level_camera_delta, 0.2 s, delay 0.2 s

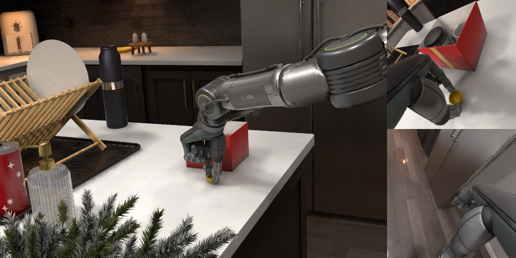R 1148 296 1815, 0 100 0, -34 0 94, 114, tips 18 -13 147, 25 124 148, 5 125 149, -15 125 145, -33 123 122. L 12 459 1176, 0 100 0, 35 0 -94, 14, tips 18 -33 148, 18 -77 149, 8 -52 77, -11 -49 69, -25 -48 62. Camera 479, -2 28 96, 100 7 0

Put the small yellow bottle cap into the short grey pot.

R500500500500500500500 L502445507500500500487t501488497i501511497m500499499r499499498l500500499
